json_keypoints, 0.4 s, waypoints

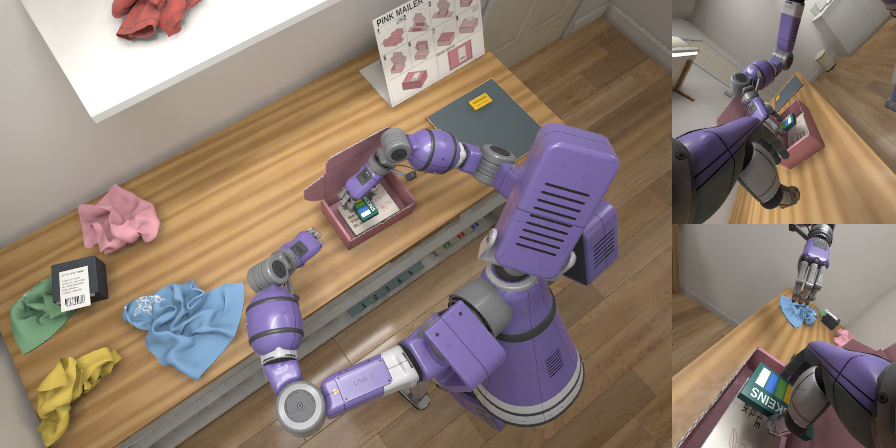R 498 23 929, 0 0 -100, 13 99 0, 49, tips 15 13 125, 21 77 125, 4 77 125, -12 78 121. L 455 251 997, 27 -14 -95, -5 99 -16, 41, tips 15 -19 124, 21 -75 126, 4 -75 125, -13 -76 121. Base. Camera 75 492 2212, 30 -27 -92, -64 -77 2
{"right": {"points": [498.1, 22.1, 1049.2, 493.5, -11.9, 929.1, 502.6, 56.9, 929.3], "thumb": [14.9, 12.8, 124.5], "index": [21.2, 77.1, 125.4], "middle": [4.0, 77.4, 125.3], "ring": [-12.2, 77.8, 121.5]}, "left": {"points": [422.7, 267.4, 1111.8, 453.0, 281.1, 992.5, 456.1, 220.5, 1002.1], "thumb": [15.2, -18.5, 124.1], "index": [21.5, -74.6, 125.6], "middle": [4.1, -75.3, 125.4], "ring": [-12.8, -75.8, 121.4]}, "base": [0.0, 0.0, 0.000]}

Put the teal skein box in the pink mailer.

{"right": {"points": [497.5, 21.7, 996.0, 493.7, -5.0, 875.9, 500.9, 49.2, 876.1], "thumb": [14.7, 31.1, 122.3], "index": [21.0, 67.5, 124.2], "middle": [4.1, 70.8, 124.0], "ring": [-12.8, 75.5, 120.9]}, "left": {"points": [422.6, 267.5, 1111.7, 453.0, 281.0, 992.5, 456.1, 220.7, 1002.1], "thumb": [15.0, -18.6, 125.0], "index": [21.5, -75.6, 125.7], "middle": [4.1, -74.9, 125.5], "ring": [-12.8, -75.8, 121.3]}, "base": [0.0, 0.2, 0.000]}
